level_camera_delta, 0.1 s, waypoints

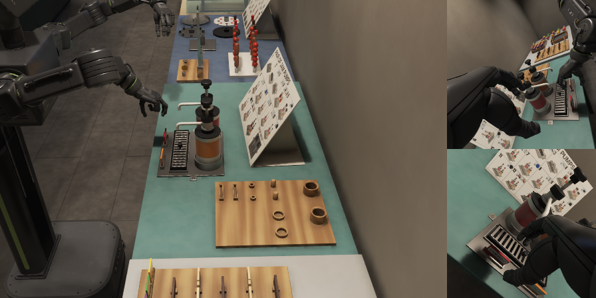R -255 822 1364, 5 100 -1, 99 -5 9, 50, tips 13 8 104, 20 71 105, 6 70 105, -9 34 55, -18 33 50. L -236 622 1614, 1 92 -39, -53 34 78, 54, tips 13 -6 105, 20 -73 105, 6 -73 105, -8 -34 55, -18 -33 50. Base. Camera 957, 0 58 81, 100 1 0

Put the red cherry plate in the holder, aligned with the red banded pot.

R489481500500500501501t500501500i500500500r500500499l500500500 L500500500500500500501t500501500i500500500m500500500r500500500l500500500 B499500500
